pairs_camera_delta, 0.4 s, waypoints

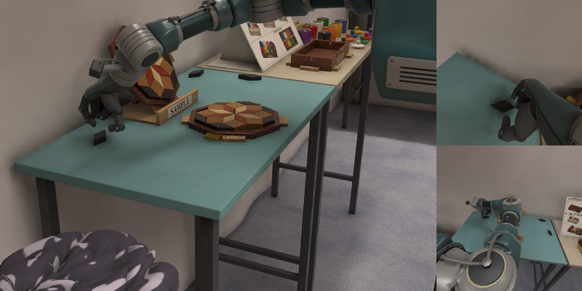R -249 -33 1242, -1 92 38, -82 -22 53, 25, tips 17 19 106, 17 75 108, 6 44 74, -10 40 66, -21 39 60. Base. Camera 479, 1 -92 -39

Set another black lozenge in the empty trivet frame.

position x=-8 y=+3 z=+1 rotation rx=+0.1 ry=+0.0 rz=+0.4 grip=+1 thumb thumb_x=+0 thumb_y=+0 thumb_z=+1 middle middle_x=+0 middle_y=+0 middle_z=-1 ring ring_x=+0 ring_y=+0 ring_z=+0 little little_x=+0 little_y=+0 little_z=-1 | base forward=-1 left=+0 turn_left=+0.0
